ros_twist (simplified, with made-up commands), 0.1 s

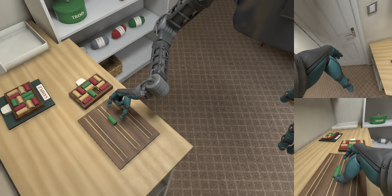R 480 -438 64, 65 -17 -74, -25 -97 1, 45, tips 15 6 125, 15 87 125, 6 43 74, -10 40 65. L 493 54 454, 5 -11 -99, -98 -19 -3, 96, tips 15 12 123, 21 -106 124, 4 -106 125, -13 -107 122. Base. Camera 808 -76 817, -49 -30 -82, -52 85 -1

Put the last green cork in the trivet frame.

right_twist: {linear: {x: 0.006, y: 0.004, z: -0.012}, angular: {x: 0.00, y: 0.00, z: 0.00}}
right_gripper: {position: 0.045}
right_thumb: {thumb_x: 0.000, thumb_y: 0.000, thumb_z: 0.000}
right_index: {index_x: 0.000, index_y: 0.000, index_z: 0.000}
right_middle: {middle_x: 0.000, middle_y: 0.000, middle_z: 0.000}
right_ring: {ring_x: 0.000, ring_y: 0.000, ring_z: 0.000}
left_twist: {linear: {x: 0.000, y: 0.000, z: 0.000}, angular: {x: 0.00, y: 0.00, z: 0.00}}
left_gripper: {position: 0.096}
left_thumb: {thumb_x: 0.000, thumb_y: 0.000, thumb_z: 0.000}
left_index: {index_x: 0.000, index_y: 0.000, index_z: 0.000}
left_middle: {middle_x: 0.000, middle_y: 0.000, middle_z: 0.000}
left_ring: {ring_x: 0.000, ring_y: 0.000, ring_z: 0.000}
cmd_vel: {linear: {x: 0.000, y: 0.000}, angular: {z: 0.00}}
